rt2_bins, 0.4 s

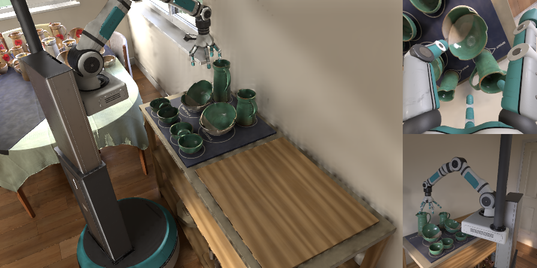R 688 -38 1126, 1 0 -100, 96 -28 1, 131, tips 0 -74 147, 111 -36 131, 43 59 147, -43 59 147, -113 -37 129. Base. Camera -418 -1271 1900, 51 61 -61, 73 -68 -6

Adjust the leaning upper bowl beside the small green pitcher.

0 82 134 139 128 128 128 44 128 128 128 128 128 128 128 128 128 128 128 128 128 128 128 128 128 128
